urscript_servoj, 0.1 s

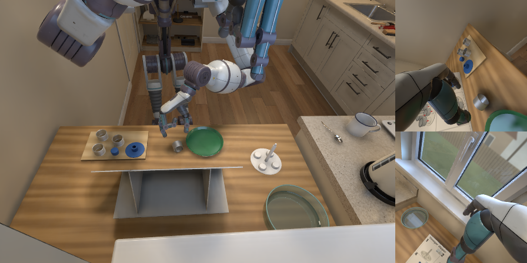R joints 100 14 -45 88 45 -113 47, 766 5 601, 0 0 -100, 100 0 0, 83, tips 21 -14 152, 22 125 154, 9 55 93. L joints 41 29 -52 127 35 -71 -34, 515 -64 116, 50 2 -86, 1 100 3, 46, tips 21 -12 153, 21 -104 155, 9 -54 93. Torso joints 538. Base. Camera 1060 -165 761, -61 23 -76, 28 96 6
servoj([1.7402, 0.2521, -0.7903, 1.5285, 0.7896, -1.9697, 0.8276]) # right
rq_move(76) # right
set_thumb([0.021, -0.014, 0.152]) # right
set_index([0.022, 0.125, 0.154]) # right
set_middle([0.009, 0.055, 0.093]) # right
servoj([0.7167, 0.5023, -0.9024, 2.2169, 0.6067, -1.2479, -0.5872]) # left
rq_move(155) # left
set_thumb([0.021, -0.012, 0.153]) # left
set_index([0.021, -0.104, 0.155]) # left
set_middle([0.009, -0.054, 0.093]) # left
set_torso([0.538])
set_base([0.000, 0.000, 0.0000])

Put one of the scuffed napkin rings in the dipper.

set_index([0.022, 0.130, 0.153]) # right
set_middle([0.008, 0.055, 0.093]) # right
servoj([0.6248, 0.5227, -0.9414, 2.2699, 0.3639, -1.1485, -0.5856]) # left
set_index([0.021, -0.105, 0.155]) # left
set_middle([0.009, -0.055, 0.093]) # left
